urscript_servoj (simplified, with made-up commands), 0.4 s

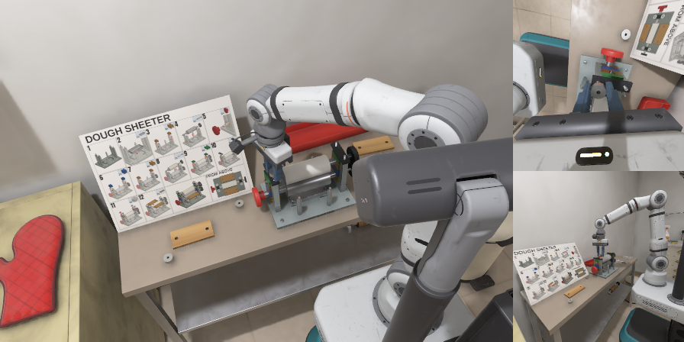R joints -32 3 113 0 64 -75, 409 215 937, 0 0 -100, 96 28 0, 25. Torso joints 319. Base. Camera -227 367 1697, 65 -11 -75, -28 -95 -10
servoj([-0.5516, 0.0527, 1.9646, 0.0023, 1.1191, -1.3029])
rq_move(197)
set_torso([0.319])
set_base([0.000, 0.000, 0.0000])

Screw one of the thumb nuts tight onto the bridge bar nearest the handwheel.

servoj([-0.5604, 0.0574, 1.9720, 0.0024, 1.1069, -1.2931])
rq_move(255)
